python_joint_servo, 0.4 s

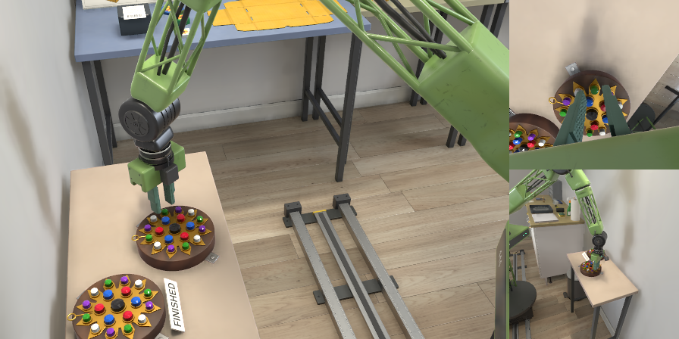R joints 4 49 106 0 25 17, 844 -55 53, 0 0 -100, -36 -93 0, 28. Torso joints 696. Camera 370 680 839, 27 -73 -63, -94 -34 0
arm.servo_j([0.070, 0.855, 1.856, 0.003, 0.430, 0.293])
arm.gripper.move(0.028)
torso.move(0.696)

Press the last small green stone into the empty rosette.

arm.servo_j([0.070, 0.762, 1.841, 0.002, 0.538, 0.294])
arm.gripper.move(0.060)
